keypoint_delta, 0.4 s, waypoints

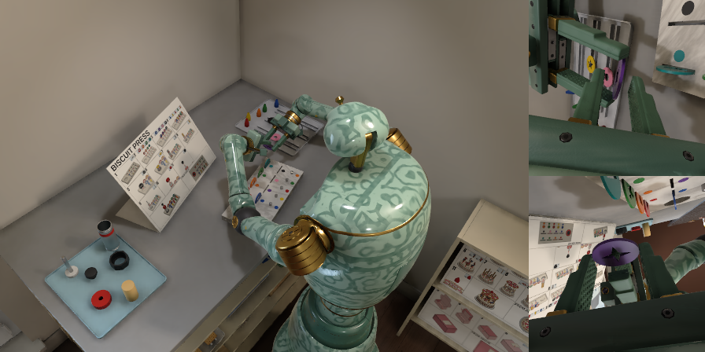R 44 1097 1198, -64 43 -64, 71 0 -71, 45. L 28 1094 1184, 58 57 59, -40 82 -40, 26. Base. Camera 1215, 2 73 68, 100 -2 0

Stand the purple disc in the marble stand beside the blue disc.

R500501500504498497497498503 L501499500508480510488524489 B500500499
